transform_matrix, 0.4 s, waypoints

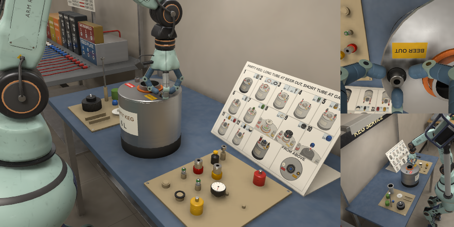R 357 -47 205, -1 2 -100, 50 87 1, 36, tips 0 -26 133, 23 13 133, -23 13 133. Base. Camera -136 -755 556, 53 73 -43, 81 -59 1
matrix: -0.867 0.497 -0.012 0.357 0.497 0.867 0.020 -0.047 0.020 0.012 -1.000 0.205; gripper: 0.036; thumb: 0.000 -0.026 0.133; index: 0.023 0.013 0.133; middle: -0.023 0.013 0.133
base: 0.000 0.000 0.000

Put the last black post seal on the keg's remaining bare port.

matrix: -0.867 0.498 -0.012 0.358 0.497 0.867 0.020 -0.047 0.020 0.012 -1.000 0.275; gripper: 0.037; middle: -0.023 0.013 0.132
